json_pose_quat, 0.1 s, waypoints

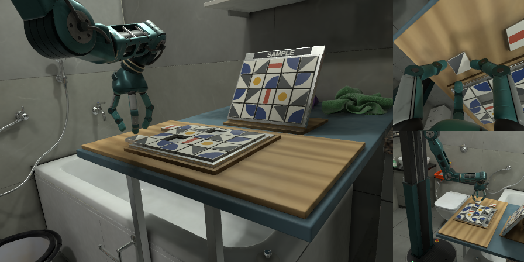R 387 212 56, -4 0 -100, 60 -80 -2, 53, tips 0 -34 152, 30 18 153, -31 18 152. Base. Camera 43 -473 211, 62 75 -24, 75 -65 -8
{"arm": {"position": [0.387, 0.212, 0.056], "rotation": [0.005, -0.948, -0.316, 0.020], "gripper": 0.053, "thumb": [0.000, -0.034, 0.152], "index": [0.030, 0.018, 0.153], "middle": [-0.031, 0.018, 0.152]}, "base": [0.000, 0.000, 0.000]}

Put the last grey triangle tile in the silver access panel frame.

{"arm": {"position": [0.386, 0.211, 0.047], "gripper": 0.054, "thumb": [0.000, -0.034, 0.153], "index": [0.031, 0.018, 0.152], "middle": [-0.031, 0.018, 0.153]}}
